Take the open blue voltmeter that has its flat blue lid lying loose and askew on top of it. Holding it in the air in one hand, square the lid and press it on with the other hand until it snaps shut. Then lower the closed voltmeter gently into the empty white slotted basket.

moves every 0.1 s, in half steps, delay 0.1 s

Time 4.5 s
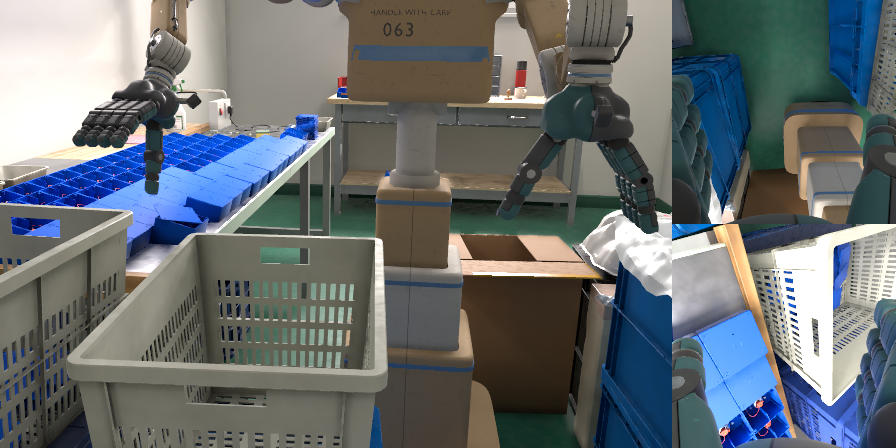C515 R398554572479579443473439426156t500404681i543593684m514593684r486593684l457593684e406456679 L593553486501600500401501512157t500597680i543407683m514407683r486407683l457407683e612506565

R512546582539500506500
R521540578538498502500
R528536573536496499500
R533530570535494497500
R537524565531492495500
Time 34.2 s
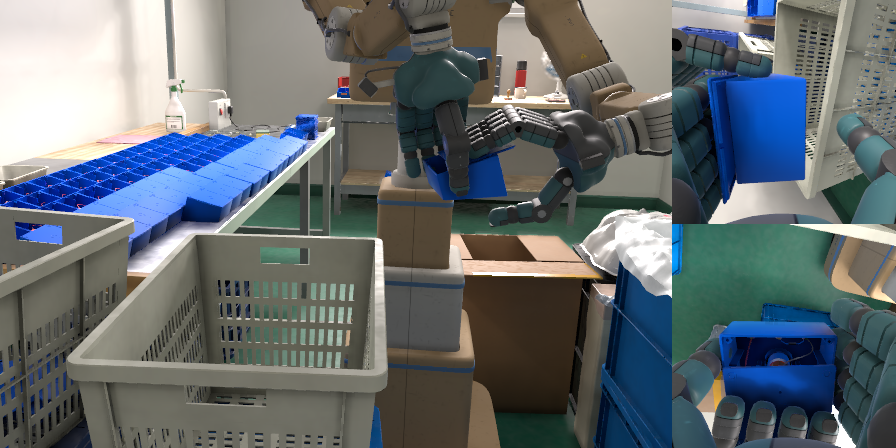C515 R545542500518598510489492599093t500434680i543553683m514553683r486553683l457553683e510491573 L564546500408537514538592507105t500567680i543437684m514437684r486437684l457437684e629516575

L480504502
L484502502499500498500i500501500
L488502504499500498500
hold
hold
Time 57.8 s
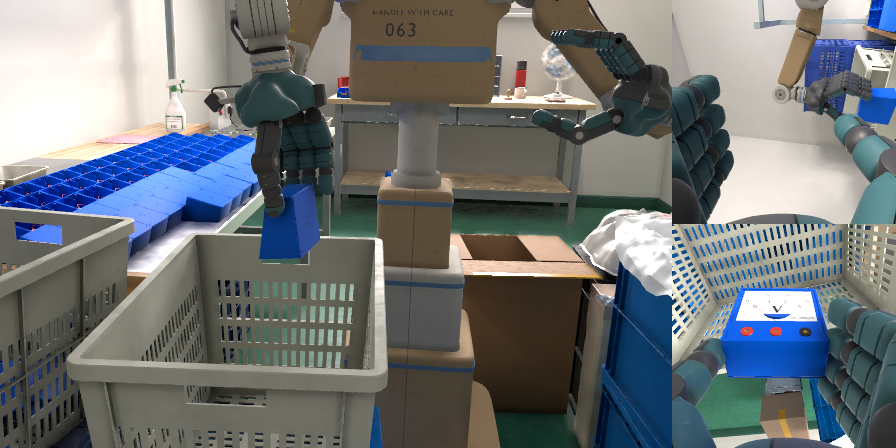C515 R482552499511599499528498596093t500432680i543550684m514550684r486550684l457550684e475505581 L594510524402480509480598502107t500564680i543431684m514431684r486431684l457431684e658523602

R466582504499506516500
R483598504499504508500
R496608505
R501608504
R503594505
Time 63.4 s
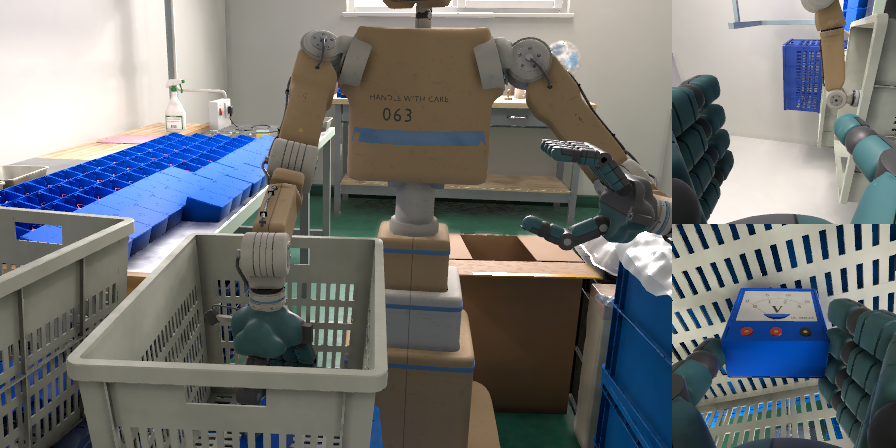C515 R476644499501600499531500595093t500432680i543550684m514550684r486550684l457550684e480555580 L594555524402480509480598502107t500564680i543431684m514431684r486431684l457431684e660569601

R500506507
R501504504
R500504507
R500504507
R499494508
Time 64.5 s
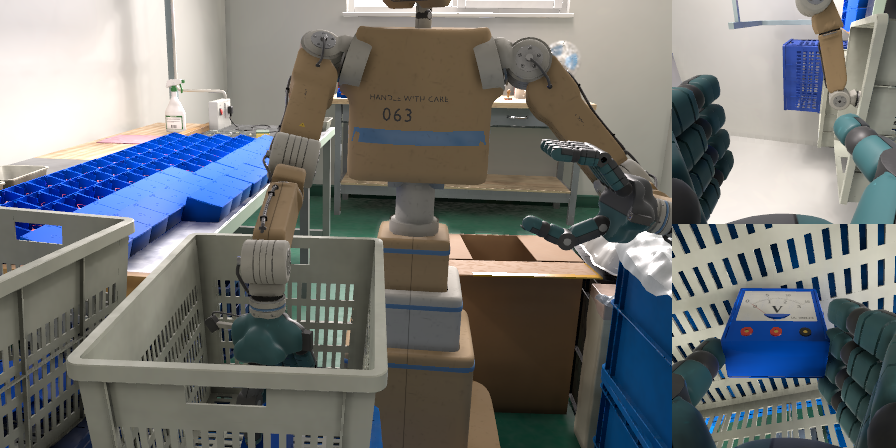C515 R476647498501600499531500595093t500432680i543550684m514550684r486550684l457550684e481552577 L594555524402480509480598502107t500564680i543431684m514431684r486431684l457431684e660569601

Rt500513501i500494500m500494500r500494500l500494500
Rt500499500i500501500m500501500r500501500l500501500
Rt500499500i500501500m500501500r500501500l500501500
Rt500499500i500502500m500502500r500502500l500502500
Rt500499500i500502500m500502500r500502500l500502500
Rt500496500i500505500m500505500r500505500l500505500
Rt500490501i500515500m500518500r500518500l500515500
R500494510t500488501i500518500m500518500r500518500l500518500
Rt500494501
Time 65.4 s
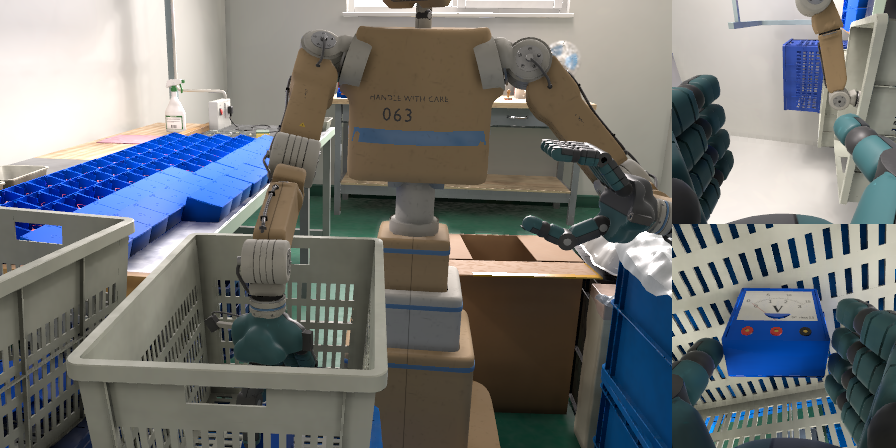C515 R476647498501600499531501595112t500424680i543562684m514562684r486562684l457562684e481552577 L594555524402480509480598502107t500564680i543431684m514431684r486431684l457431684e660569601

Rt500499500
Rt500504500
Rt500505500
Rt500505500
R500492510
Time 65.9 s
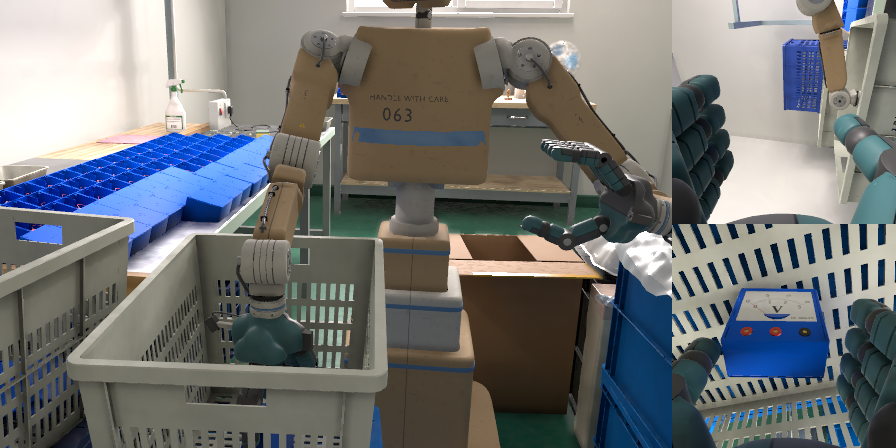C515 R476647498501600499531501595123t500422681i543571684m514571684r486571684l457571684e481552577 L594555524402480509480598502107t500564680i543431684m514431684r486431684l457431684e660569601

R499486508
R499480508
R500468507
R500454507
R499438506
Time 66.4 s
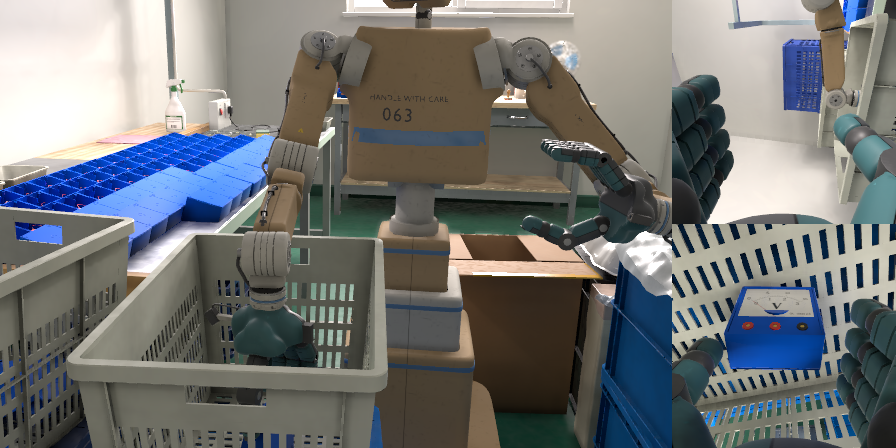C515 R476643498501600499531501595120t500425681i543571684m514571684r486571684l457571684e480555580 L594555524402480509480598502107t500564680i543431684m514431684r486431684l457431684e660569601

R497428507
R499416506
R500404503
R500394503
R500388503
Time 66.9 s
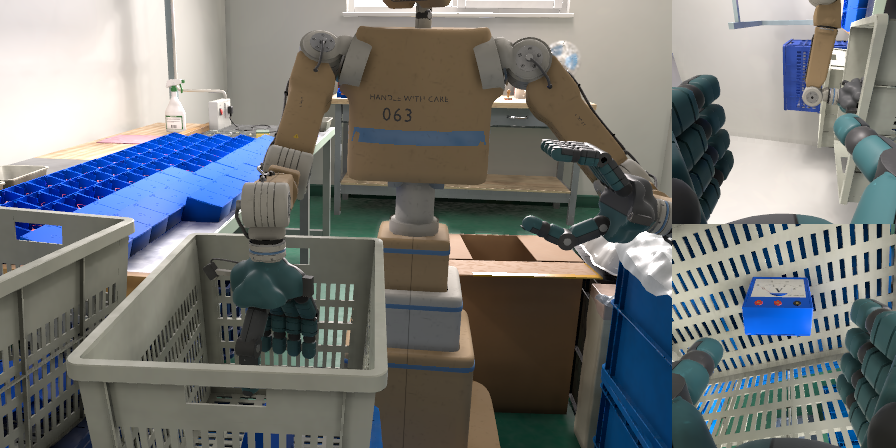C515 R476621499501600498531501595120t500425681i543571684m514571684r486571684l457571684e477559584 L594555524402480509480598502107t500564680i543431684m514431684r486431684l457431684e660569601

R498392501
R498404501
R500426503
R500450503
R498472501
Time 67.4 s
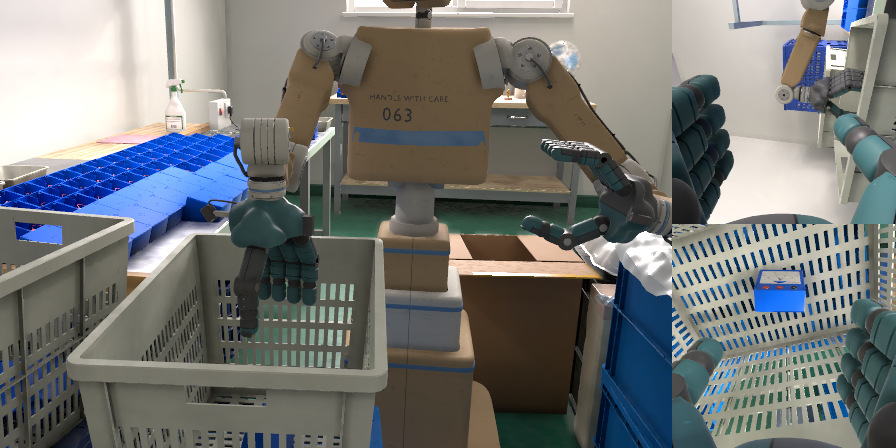C515 R476598499501600499531501595120t500425681i543571684m514571684r486571684l457571684e474554580 L594555524402480509480598502107t500564680i543431684m514431684r486431684l457431684e660569601

hold
hold
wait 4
R498498501
hold
hold
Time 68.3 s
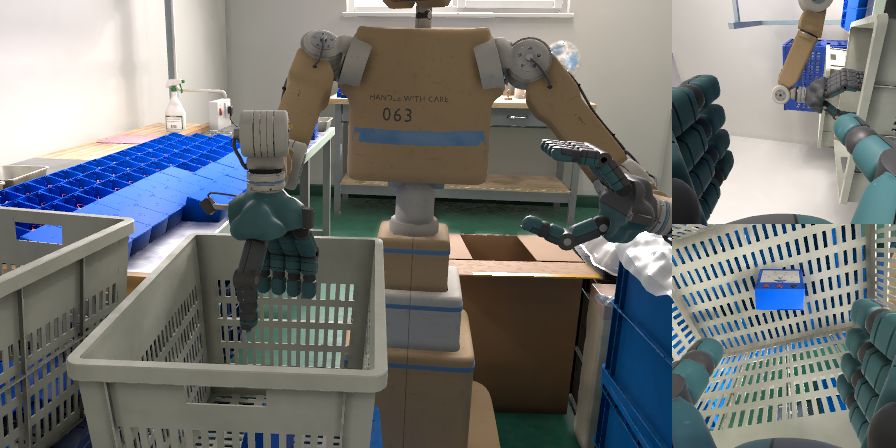C515 R476596499501600499531501595120t500425681i543571684m514571684r486571684l457571684e474553579 L594555524402480509480598502107t500564680i543431684m514431684r486431684l457431684e660569601

R500496503
hold
R500494503 L498492504
R500482503e504478495 L498482504e493486490
R500466503e504458495 L498466504e490470490
R500450503e504444495 L498452504e490456490
R498444504e503440493 L498444504e492454489
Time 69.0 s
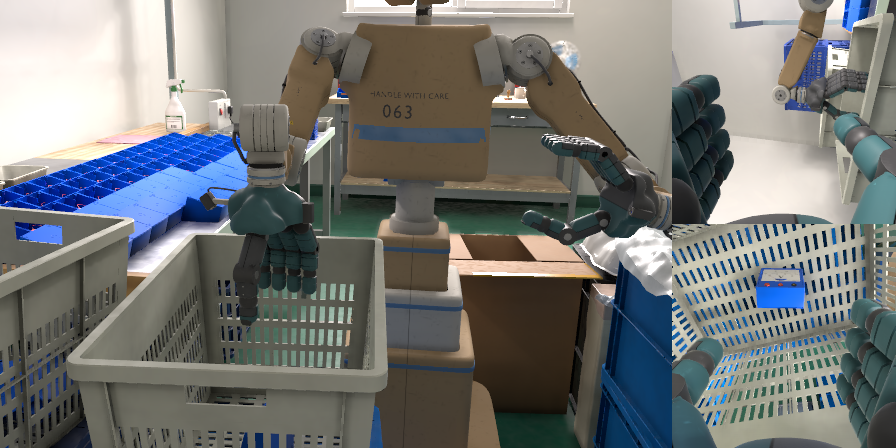C515 R476592498501600499531501595120t500425681i543571684m514571684r486571684l457571684e474549579 L594552524402480509480598502107t500564680i543431684m514431684r486431684l457431684e660566602

R498448504e503442493 L498446501e492456489
R498454501e504446495 L498452501e492458489
R500460503e505450494 L498460501e490460490
R500462503e505452497 L498462504e489462491
R498460504e505450497 L498458504e490460490
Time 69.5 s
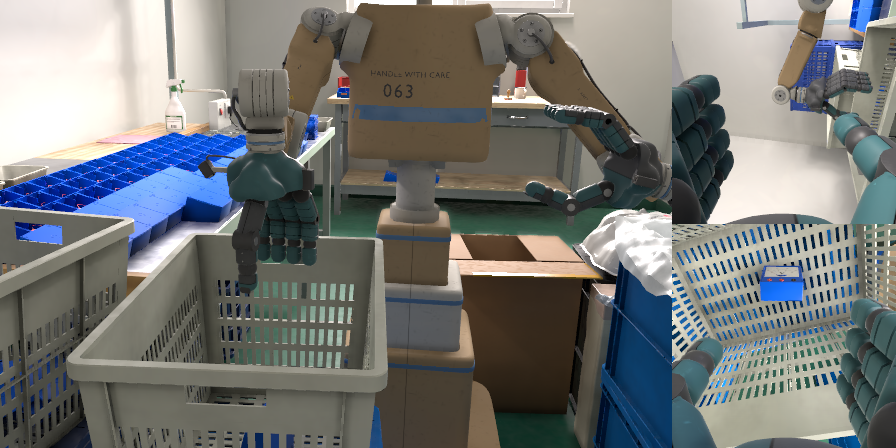C515 R476580498501600499531501595120t500425681i543571684m514571684r486571684l457571684e474537579 L594539524402480509480598502107t500564680i543431684m514431684r486431684l457431684e660554601

R498464504e505450497 L498464504e487460489
R498478504e505458497 L500478503e485468489
hold
L497496502
hold
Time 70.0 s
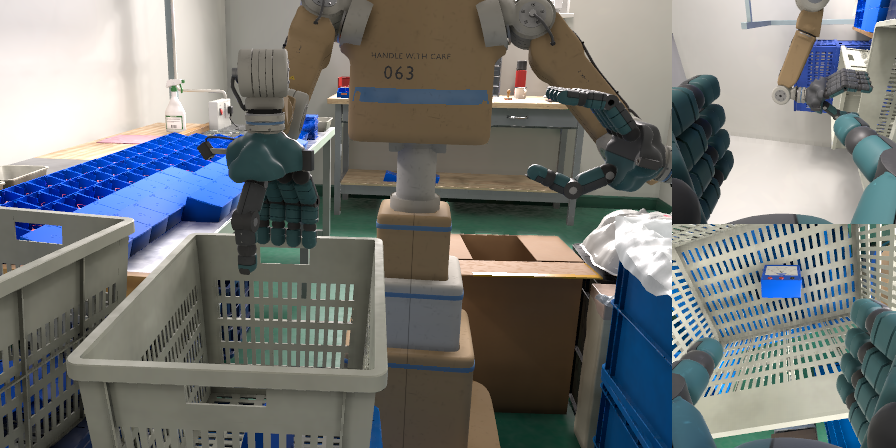C515 R476573498501600499531501595120t500425681i543571684m514571684r486571684l457571684e475528580 L594533524402480509480598502107t500564680i543431684m514431684r486431684l457431684e659546602

hold
hold
hold
hold
hold
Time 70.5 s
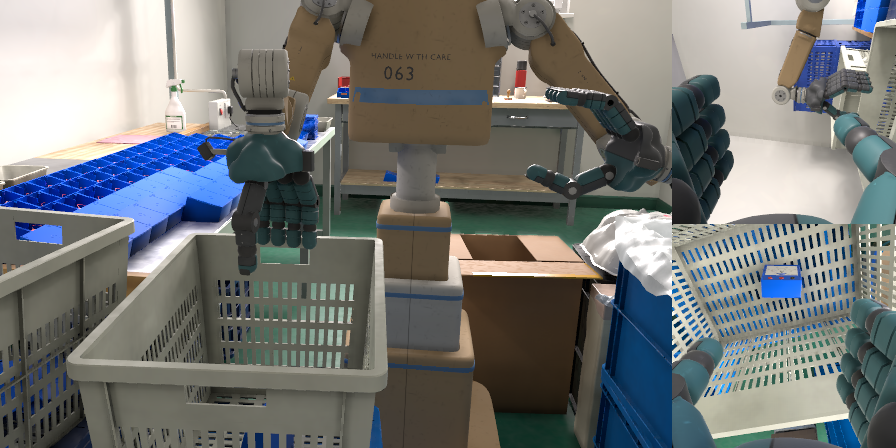C515 R476573498501600499531501595120t500425681i543571684m514571684r486571684l457571684e474528580 L594533524402480509480598502107t500564680i543431684m514431684r486431684l457431684e659546602

hold
hold
hold
hold
hold
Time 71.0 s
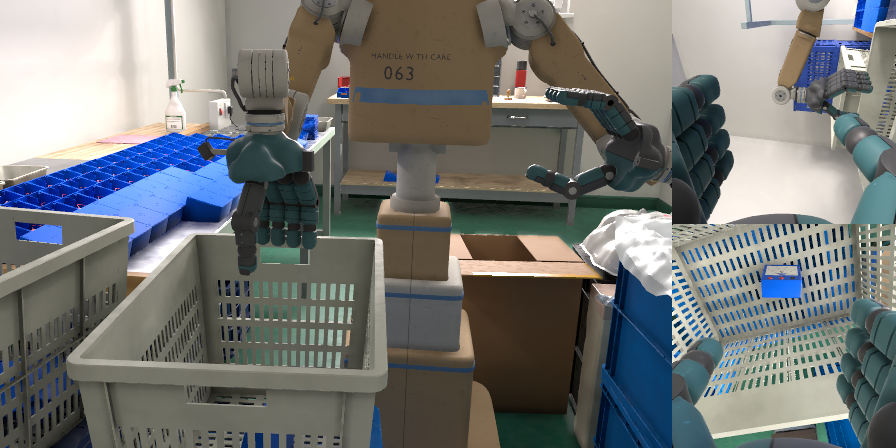C515 R476573498501600499531501595120t500425681i543571684m514571684r486571684l457571684e474528580 L594533524402480509480598502107t500564680i543431684m514431684r486431684l457431684e659546602

done
